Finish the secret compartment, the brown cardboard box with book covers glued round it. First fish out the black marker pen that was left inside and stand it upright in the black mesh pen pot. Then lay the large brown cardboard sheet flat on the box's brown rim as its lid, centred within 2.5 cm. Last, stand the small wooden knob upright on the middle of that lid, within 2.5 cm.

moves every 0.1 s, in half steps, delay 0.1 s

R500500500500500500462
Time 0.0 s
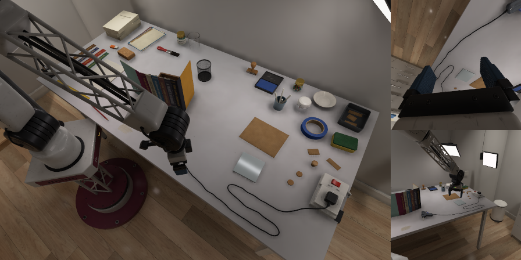C558 R474671324500600500485500599094e353526358

R495496517500502500500
R487488547500506500500
R478478576498510498500
R473470595498514498500
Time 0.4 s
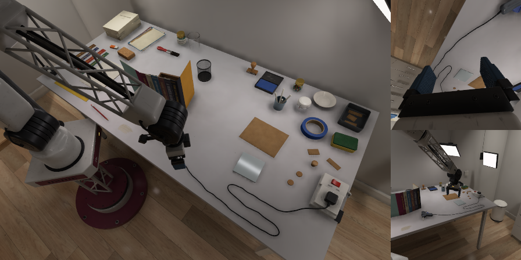C558 R472669331500600500488500599091e351526360

R472468603500514498500
R472468605501512496500
R470470605501512496500
R469470607501512496500
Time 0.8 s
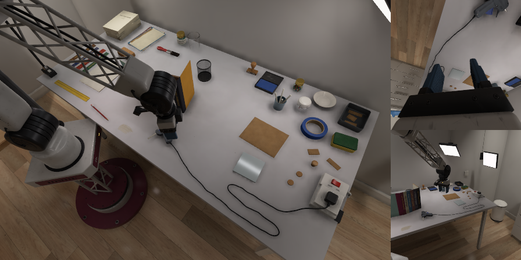C558 R466662353503600498498502600056e339522367

R471470607503512496500
R471472607503512496500
R471476607503510496500
R471480609502510498500
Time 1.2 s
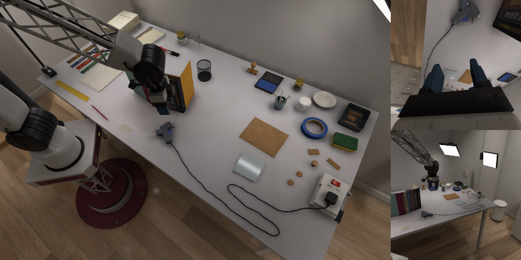C558 R459656375506600499507501600056e327520372

R473486611504510499500
R474492613504510501500
R476496614504508501500
R477498612504508501500
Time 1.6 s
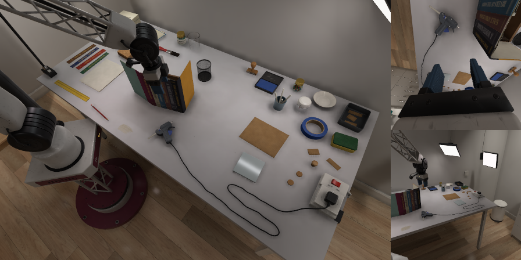C558 R453654399506600500514499599056e321520374

R475498611504510501500
R474500613504510501500
R476500614504508503500
R476500614504508503500
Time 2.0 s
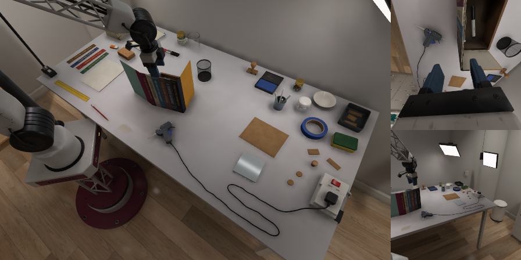C558 R448654423506600501521498598056e321520376

R475510611502510502500
R473524607501512504500
R472550589498514510500
R474578567496516514500
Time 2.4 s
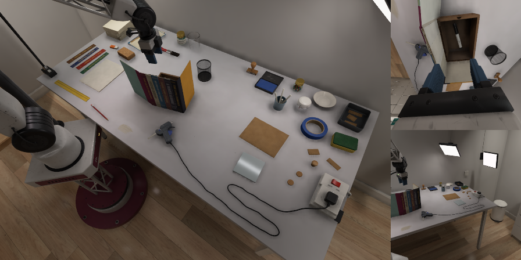C558 R442657446504600501529498596056e325520381

R477600541494516515500
R481608521492512513500
R483598507495506509500
R487576504
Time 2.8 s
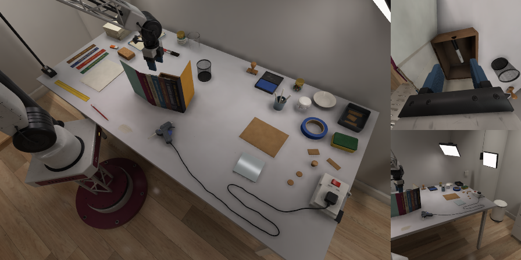C558 R437678454494600496538507592056e339525392

R493546503
R498520502
hold
hold
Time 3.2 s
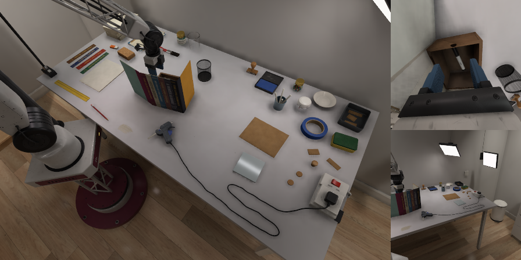C558 R436686454493600496538507592056e345527396

R505522493500494500503
R511548483500488502500
R514570478500486502500
R514580478500484500500
R510582485500488500503
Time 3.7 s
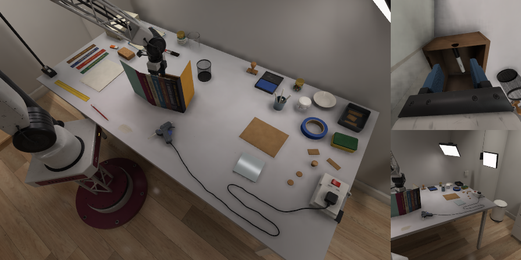C558 R438695451492600495532507594056e351530398

R505578493
R503576496500498500500
R500570498
R500556500
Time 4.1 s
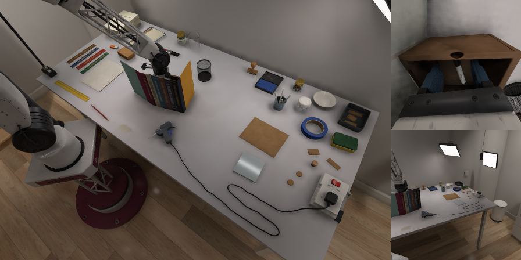C558 R439712449492600495527507596059e363537404

R500542500
R500536500e528512516
R500532500
R500518500
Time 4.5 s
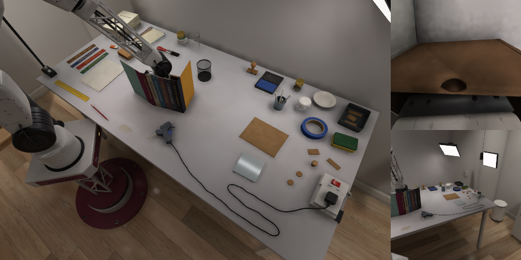C558 R439722449492600495526507596059e370541409

hold
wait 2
R500500500500500500460
R500500500500500500460
R500500500500500500460
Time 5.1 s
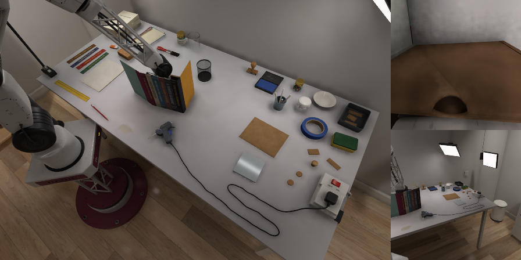C558 R439725449492600495526507596059e372542410

hold
R500500500500500500460
R500500500500500500465
hold
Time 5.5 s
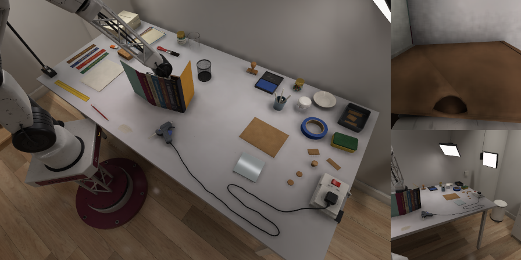C558 R439725449492600495526507596020e372542410

hold
hold
hold
R500468500
R500434500
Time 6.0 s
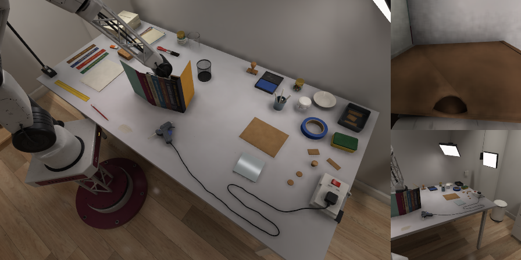C558 R439724449492600494526507596018e372542410

R500404500
R500394500500498500500
R504400503498488500500
R506416503494474499500
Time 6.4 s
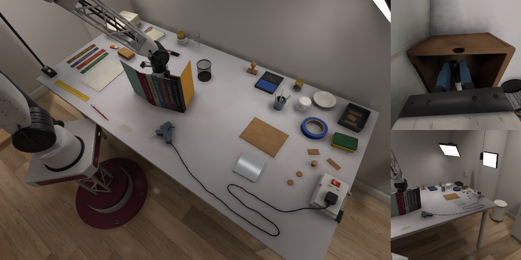C558 R439704449493600495525507597018e359534402

R510436504488460500500
R512450504486450500500
R515458506484444500500
R521458509482444499500
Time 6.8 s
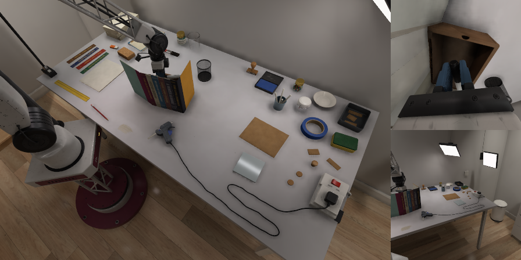C558 R441690450496599485494515599018e351529399

R524462512478444501500
R528464514476446500500
R532470517476446500500
R535474520473448502500
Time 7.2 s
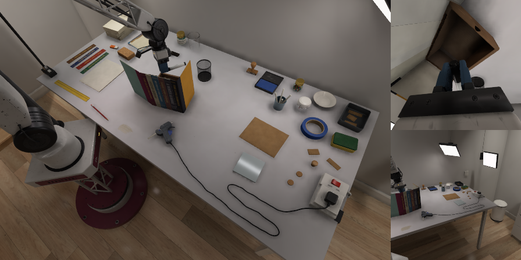C558 R447682452506595469455530584018e350529401

R539476522471450502500
R541480523469450501500
R541484523467450503500
R541484525465452503500
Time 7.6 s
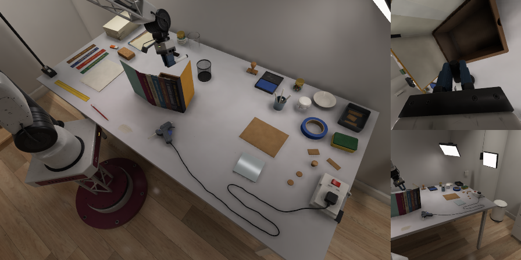C558 R455678457518587454428543554018e353530407

R545484525463454502500
R545484525461456502500
R545486525459458502500
R546484527457458503500
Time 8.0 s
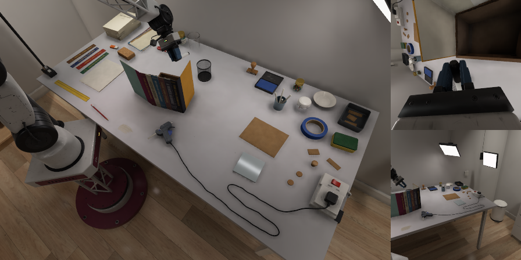C558 R465674462534573441415551514018e358534415

R546484529455460503500
R546482527455462501500
R546482527453464501500
R546482529451466501500
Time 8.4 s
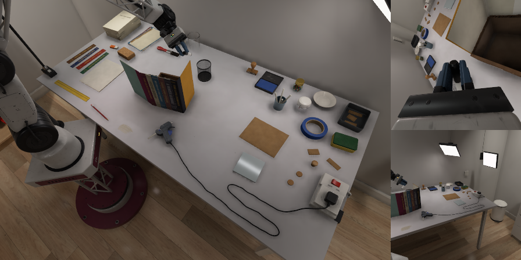C558 R475670468551553432416546473018e363538423

R548482532449470500500
R548480532448472498500
R548482532446474496500
R550482532446478496500
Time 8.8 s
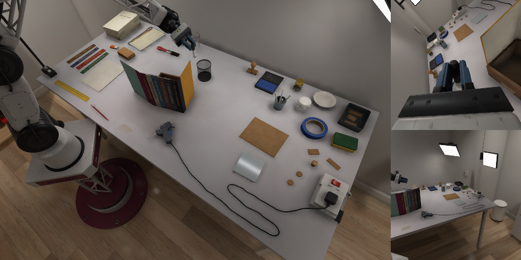C558 R485666475566527430425529440018e369543431

R548486532448482496500
R542494531452484497500
R533502523462488496500
R524508516474494496500
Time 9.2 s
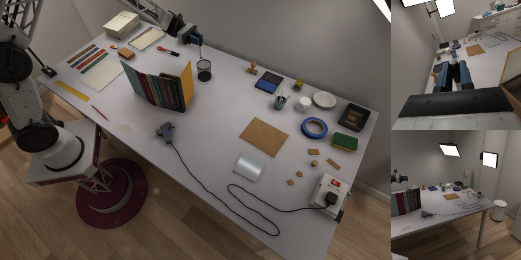C558 R494664482575500434434506425018e377550439

R513508508486496498500
R504504501496498499500
R500500498
hold
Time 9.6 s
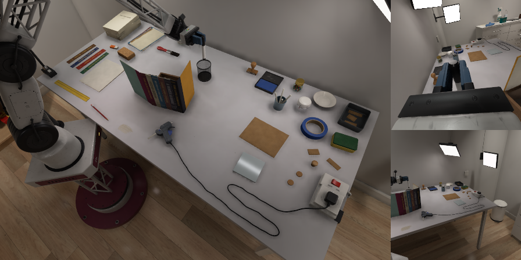C558 R497665483577494436436500423018e381554441

hold
R496524497
R493550493
R495572495
R498580498
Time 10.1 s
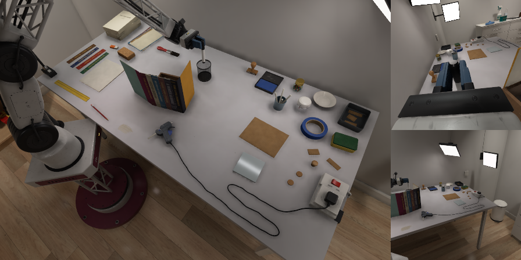C558 R496671482577494436436500423018e382556443

R500584500
R500578500
R500562500
R500544500
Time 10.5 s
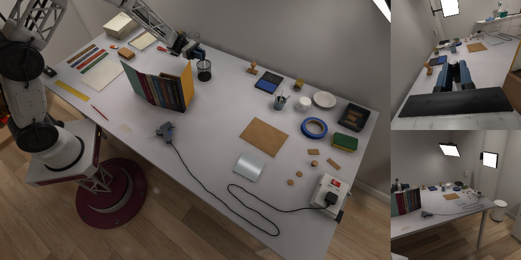C558 R496688482577494436436500423018e389565449

R500534500
R500526500
R500514500
hold
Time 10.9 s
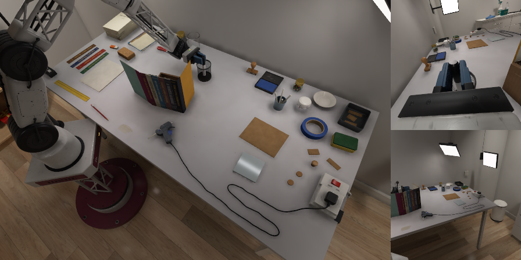C558 R496695482577494436436500423018e392570452

hold
R500500500500500500540
R500500500500500500540
R500500500500500500540
R500500500500500500540
R500500500500500500540
